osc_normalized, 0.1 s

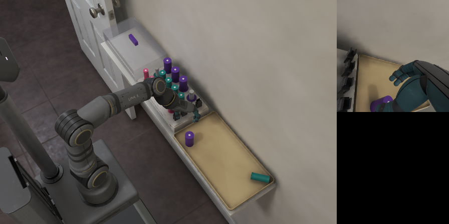R 457 -9 127, 0 1 -100, 74 -67 0, 49, tips 12 8 105, 18 70 105, 3 70 106. Base. Camera 12 -651 1347, 28 48 -83, 83 -56 -4

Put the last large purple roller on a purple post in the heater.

[-0.009, -0.023, -0.059, -0.003, -0.013, -0.016, -0.22, 0.000, 0.000, 0.000, 0.000, 0.000, 0.000, 0.000, 0.000, 0.000, 0.000, 0.000, 0.000]
